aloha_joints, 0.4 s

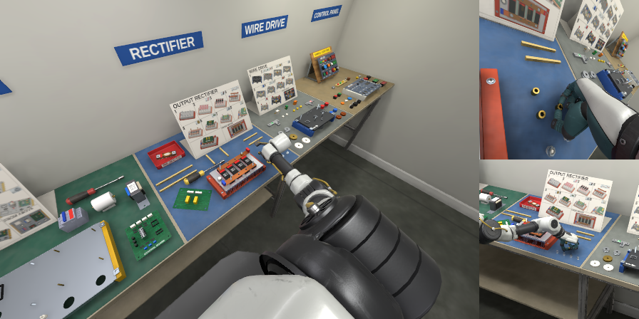R joints 14 38 61 14 -46 38, 452 -618 -3, 3 -3 -100, 71 -70 4, 4, tips 18 32 106, 18 58 107, 6 44 73, -10 40 65, -21 39 59. Torso joints 447. Base. Head -40 48. Camera 52 -57 699, 51 -43 -74, -64 -77 0
[0.237, 0.658, 1.058, 0.238, -0.811, 0.664, 0.04, 0.018, 0.032, 0.106, 0.018, 0.058, 0.107, 0.006, 0.044, 0.073, -0.010, 0.040, 0.065, -0.021, 0.039, 0.059, 0.447, 0.000, 0.000, 0.000, -0.696, 0.835]

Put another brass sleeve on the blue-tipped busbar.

[0.203, 0.683, 1.144, 0.249, -0.866, 0.694, 0.00, 0.018, 0.038, 0.103, 0.019, 0.052, 0.105, 0.006, 0.044, 0.068, -0.010, 0.040, 0.060, -0.020, 0.039, 0.055, 0.447, 0.000, 0.000, 0.000, -0.697, 0.835]
